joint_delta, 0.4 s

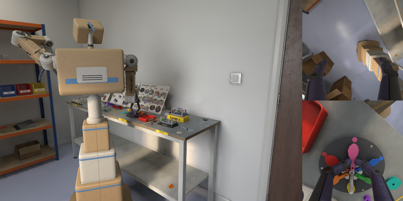R joints 4 -2 21 102 -13 -106 -70, 323 -360 38, 0 0 -100, 46 89 0, 5, tips 0 -10 146, 0 11 146. L joints 142 47 -124 114 -84 33 -122, 335 352 379, 0 0 -100, 0 -100 0, 126, tips 0 75 146, 0 -74 147. Torso joints 625. Base. Camera -1455 -25 501, 95 -26 -19, -27 -96 -1

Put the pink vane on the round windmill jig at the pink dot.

R497501500491500512501495t500511496i500485493 B500500500
